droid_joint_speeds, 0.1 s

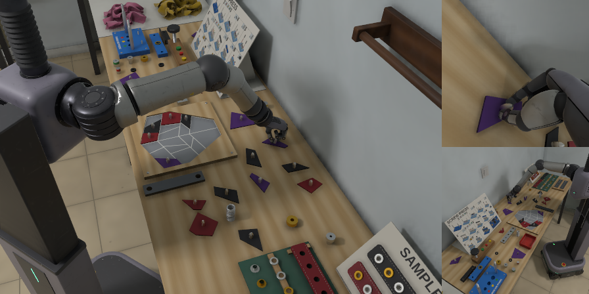R joints 100 31 15 68 73 27 -70, 589 -372 11, 1 0 -100, 70 -71 1, 1, tips 13 29 105, 13 49 106, 5 37 58, -8 34 52. Torso joints 826. Base. Camera -436 -805 1002, 62 39 -68, 53 -85 -1

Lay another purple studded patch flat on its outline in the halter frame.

[0.00, 0.00, 0.00, 0.00, 0.00, 0.00, 0.00, 1.00, 0.000, 0.000, 0.000, 0.000, 0.000, 0.000, 0.001, 0.000, -0.013, 0.000, 0.000, -0.020, 0.000, 0.000, 0.000, 0.00]
